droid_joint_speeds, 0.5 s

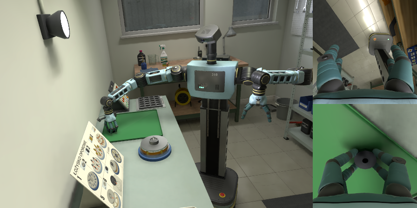R joints 60 77 -74 58 -89 75 -85, 418 -626 18, 0 0 -100, -44 -90 0, 30, tips 19 -22 130, 19 24 131, -19 25 131, -19 -23 130. L joints 138 86 -123 135 -77 98 -41, 330 300 208, 0 0 -100, 0 -100 0, 112, tips 19 66 131, 19 -66 131, -19 -66 131, -19 66 131. Torso joints 728. Base. Camera 1500 289 783, -82 -41 -40, -41 91 -8

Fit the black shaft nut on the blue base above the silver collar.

[0.12, 0.10, 0.06, 0.23, -0.07, 0.18, 0.09, 0.86, 0.000, 0.000, 0.000, 0.000, 0.000, 0.000, 0.000, 0.000, 0.000, 0.000, 0.000, 0.000, 0.00, 0.00, 0.00, 0.00, 0.00, 0.00, 0.00, 0.00, 0.000, 0.000, 0.000, 0.000, 0.000, 0.000, 0.000, 0.000, 0.000, 0.000, 0.000, 0.000, 0.000, 0.000, 0.000, 0.000]
